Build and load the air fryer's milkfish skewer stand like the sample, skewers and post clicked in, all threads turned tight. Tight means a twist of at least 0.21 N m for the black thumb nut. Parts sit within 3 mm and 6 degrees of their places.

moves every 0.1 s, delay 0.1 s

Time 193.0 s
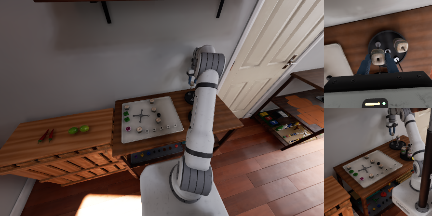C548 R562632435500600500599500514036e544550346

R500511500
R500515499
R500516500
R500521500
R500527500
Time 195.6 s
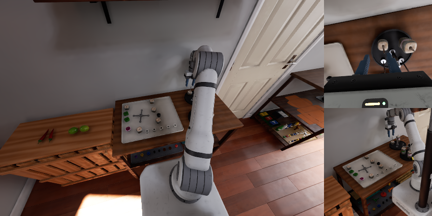C548 R555635432500600500599500516042e542549345

R445502478500496500500
R445507478500496500500
R445509478500495500500
R445509477500495500500
R445508477499496501500
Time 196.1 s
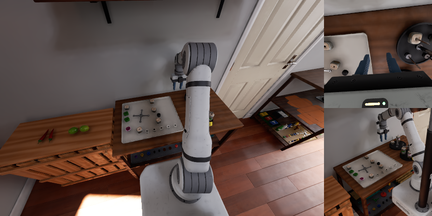C548 R528637421500600500597500524042e530539337

R444508478499496501500
R445509478500496500500
R445509477500495500500
R445508477500495500500
R445508478500495501500
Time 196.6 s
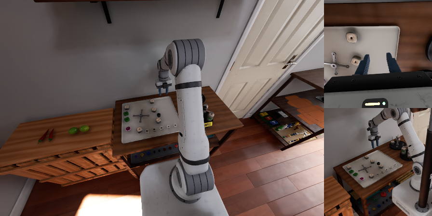C548 R500641410500600500595500531042e518536331

R445508478500496501500
R445509477500496501500
R445509478500496500500
R445509478500495500500
R445508478499495500500
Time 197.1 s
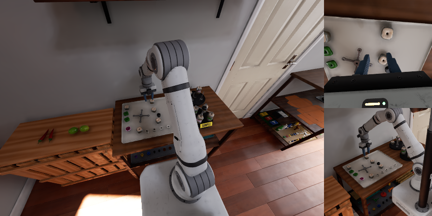C548 R470646398500600500592499539042e503536327

R445508477499496501500
R445509477500496501500
R445509478500496501500
R446509478500495500500
R447509479500496500500
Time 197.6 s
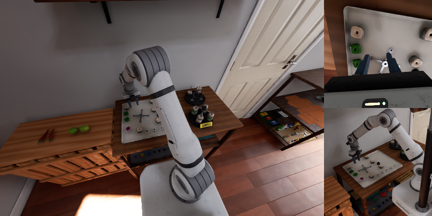C548 R445650388500600500589500545042e492539325

R457510483500497500500
R473514489500498501500
R489514495
R497508499
hold
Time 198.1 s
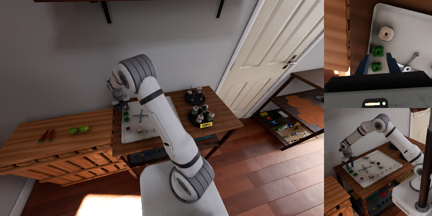C548 R430656382500600500587500549042e481544324

hold
hold
hold
R501499497500506500500
R502499495500513500500
R503498494500518500500
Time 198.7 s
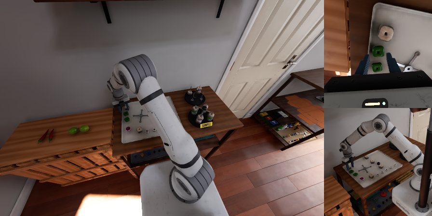C548 R430656381500600500590500544042e481545324

R503498494500519500500
R502498494500519500500
R502498493500519500500
R502498493500519499500
R503498493500520499500
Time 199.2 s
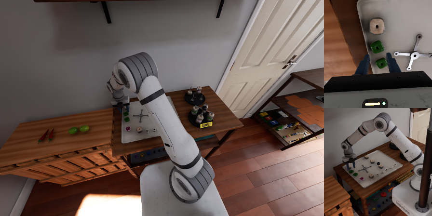C548 R431655378500600500599500513042e482542322

R502498494500520500500
R502498494500519500500
R502498493500519500500
R502498493500519500500
R503498493500519500500
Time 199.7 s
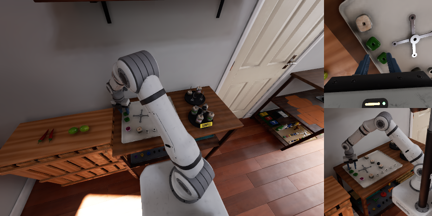C548 R432654375500600500598500479042e483540320

R503498494500519500500
R503498494500519500500
R502498494500520500500
R502498493500520500500
R502499493500519500500
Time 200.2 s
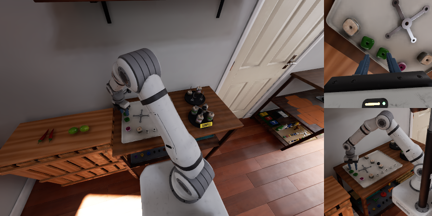C548 R433653372500600500585500447042e484538318

R502499494500519500500
R502499495500519500500
R502499495500519500500
R502501495500518500500
R502506495500514500500
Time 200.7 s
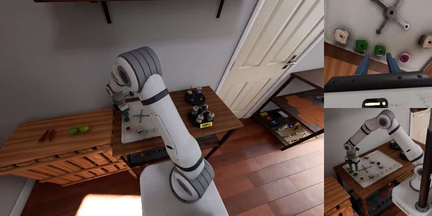C548 R434653369500600500563500422042e485537316

R502510496500508500500
R501509497
hold
hold
hold
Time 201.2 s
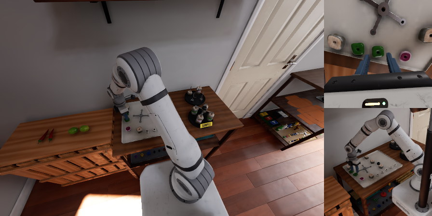C548 R435656368500600500555500416042e484537316

R500507500
R500514500500499500500
R501518500
R500517501500499500500
R500514500500499500500
R500511500
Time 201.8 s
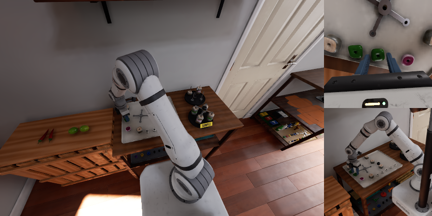C548 R435662368500600500556500417042e482540318

hold
R500502500
R500500500
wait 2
R500499500500500500497
R500500500500500500496
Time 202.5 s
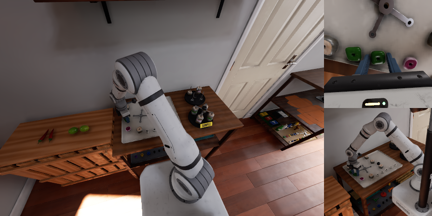C548 R435665368500600500556500417042e481541320

hold
R500500500500500500497
hold
R500499500500500500497
hold
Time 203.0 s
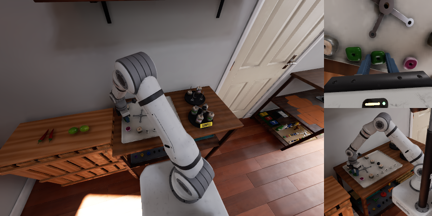C548 R435665368500600500556500417035e481541320

hold
R501494500
R501483500
R510475505500498500500
R525474513500494500500
R539479521500490500500
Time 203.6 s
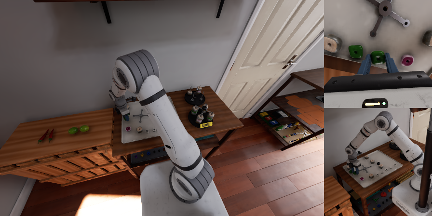C548 R436660368500600500557500418034e484539318

R546484524500488500500
R549488525500487500500
R550489526500488500500
R550490527500488499500
R549489527500488499500
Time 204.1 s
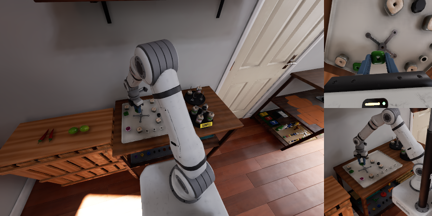C548 R458652380499600500572500431034e497533320

R549489526500487500500
R550489526500487500500
R550489526500487500500
R549489526500488499500
R549489526501488499500
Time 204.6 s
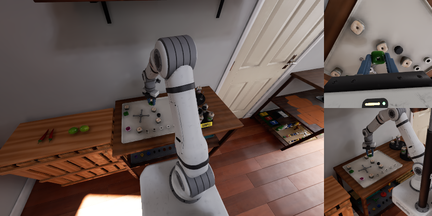C548 R483646393499600499585500448034e509532323

R549489526501488499500
R549489527500487500500
R550490526500487500500
R550490526500488500500
R549489526500488500500
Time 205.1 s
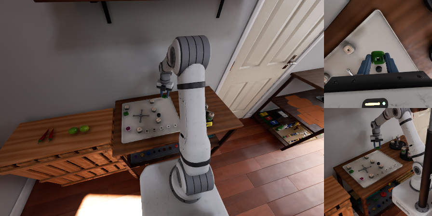C548 R508641406500600500595500468034e520533328

R549489526500487500500
R549490526500487499500
R550489526501488499500
R549489527501488500500
R549489527500488500500
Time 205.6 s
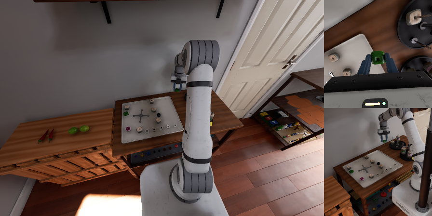C548 R533636419500600500599500489034e531538335

R549489526500487500500
R547491525500488499500
R544494523500488499500
R534501518500491500500
R520511511501495500500
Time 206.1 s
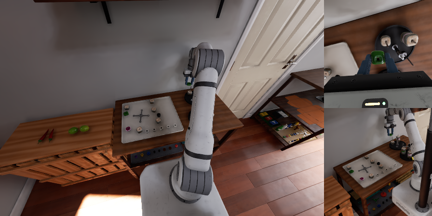C548 R559631433500600499599500512034e543549345

R508513504
R501508501
hold
hold
R499505499
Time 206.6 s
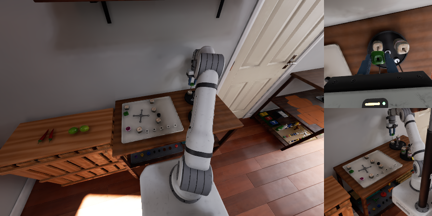C548 R562635435500600500599500515034e544551346

R499511499
R500516500
R500517500
R500522500
R500526499
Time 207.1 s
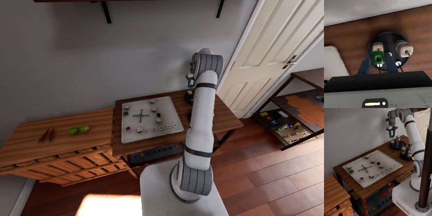C548 R562641434500600500599500514034e544552347

R500526500
R500522500
R500515500
R500510500
hold
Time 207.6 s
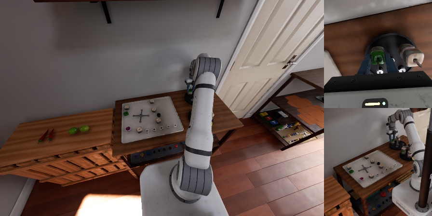C548 R562652434500600500599500514034e545556350

hold
hold
R500500499500500500509
hold
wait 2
R500498500
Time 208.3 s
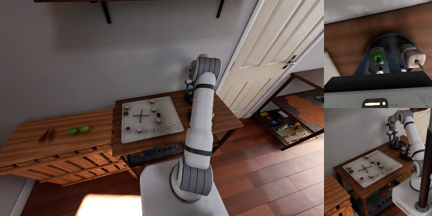C548 R562653434500600500599500514043e545557350

R500488500
R499475500
R497461499
R492454497
R476464493
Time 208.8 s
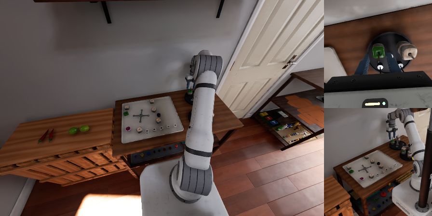C548 R561642434500600500599500514043e544553348

R459480488500501500500
R447495485
R445501484
R445505483499501500500
R445507483
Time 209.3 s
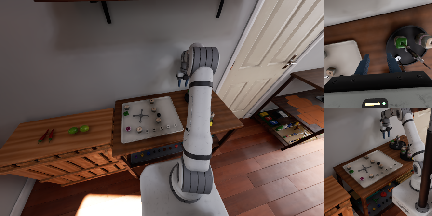C548 R536636427500600500599500513043e532543340

R445508484
R446508484
R446507484
R446507484500501501500
R445507484
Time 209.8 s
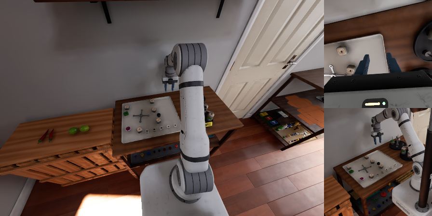C548 R509639419500600500599500512043e520540336

R446507484500501500500
R445507484
R446507484
R446507484
R446507484500501501500
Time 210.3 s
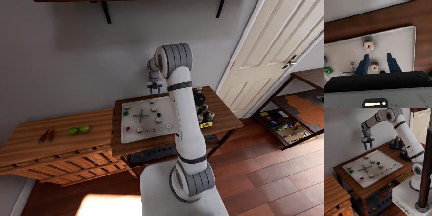C548 R484643412501600500599499511043e510540334

R445507484
R445507484
R445507484
R446507484500501500500
R446508484
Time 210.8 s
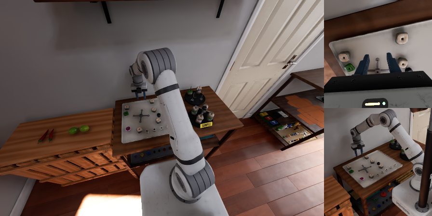C548 R457646404500600500599500510043e497542332

R446508484
R448507485
R453507486
R467512490
R482515495500501501500
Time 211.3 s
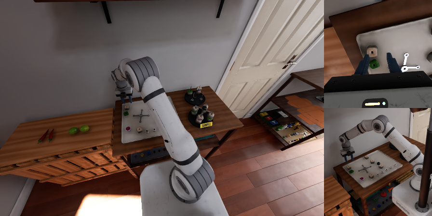C548 R432650397501600500600499510043e483549331

R494511499
R499504500
hold
hold
hold
R501507501
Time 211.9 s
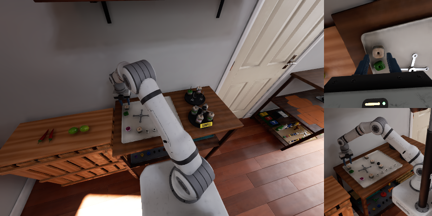C548 R429654396500600500600500509043e480552332

R501514501
R501518502
R500515501
R500512500
R500511500
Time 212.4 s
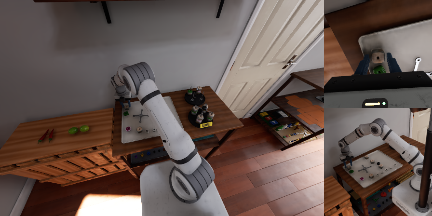C548 R429661397500600500600500509043e479555333

hold
hold
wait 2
R500500500
R500500500500500500497
R500500500500500500496
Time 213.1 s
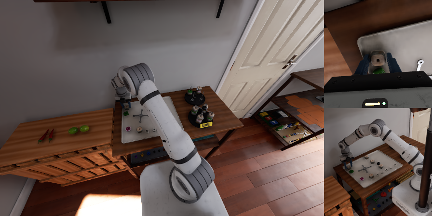C548 R429663397500600500600500509043e479556334

hold
hold
R500500499500500500497
hold
hold
